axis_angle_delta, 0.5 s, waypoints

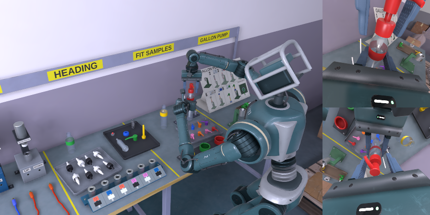R 546 -82 274, 0 0 -100, 76 65 0, 57. L 545 -87 205, 33 -91 -24, -94 -34 0, 40. Base. Camera -304 1161 1052, 56 -65 -51, -75 -66 0

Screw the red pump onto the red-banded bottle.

right position: 0.0 0.0 -0.1; rotation: 0.00 0.00 1.00 16.8; gripper: 4.9
left position: 0.0 0.0 0.1; rotation: 0.01 -0.02 1.00 0.5; gripper: 3.1
base: 0.0 0.0 0.0
